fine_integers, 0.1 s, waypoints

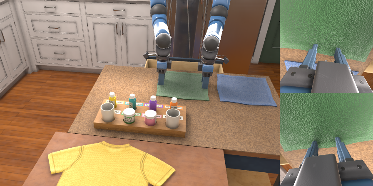R 653 -117 820, 0 0 -100, 100 0 0, 50. L 656 108 821, 0 0 -100, -100 0 0, 50. Base. Camera 1828 -45 1541, -81 -13 -57, -15 99 -1
65292,-11671,82001,-22225,-22194,87,5028,65630,10822,82064,22160,-22225,-38,4955,0,0,0

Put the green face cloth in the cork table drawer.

65293,-11678,82050,-22244,-22208,43,5027,65626,10788,82088,22241,-22307,124,4904,2,17,-1
